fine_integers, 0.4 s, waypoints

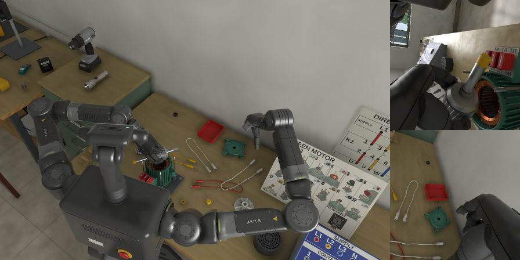R 471 -328 350, 0 0 -100, 82 57 0, 69, tips 15 -12 123, 15 101 125, 6 44 74, -10 40 66, -22 39 60. L 337 24 226, 39 -39 -83, 71 71 0, 50, tips 17 -15 125, 25 -80 125, 7 -80 125, -10 -43 56, -22 -42 51. Base. Camera -330 -319 1225, 64 18 -75, 32 -94 5
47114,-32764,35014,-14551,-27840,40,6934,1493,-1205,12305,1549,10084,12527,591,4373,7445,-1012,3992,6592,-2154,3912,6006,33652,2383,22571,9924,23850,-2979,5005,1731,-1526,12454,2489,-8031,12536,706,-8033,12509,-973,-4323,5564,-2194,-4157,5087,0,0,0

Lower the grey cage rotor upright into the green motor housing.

47078,-32751,35010,-14550,-27839,29,4526,1510,795,12422,1504,8767,12547,577,4385,7464,-1005,4002,6661,-2117,3841,6085,33664,2374,23730,9740,24604,-2542,3556,1819,-6423,10455,2166,-5239,11904,581,-5489,11669,-987,-4261,5575,-2141,-4115,5173,1,0,0
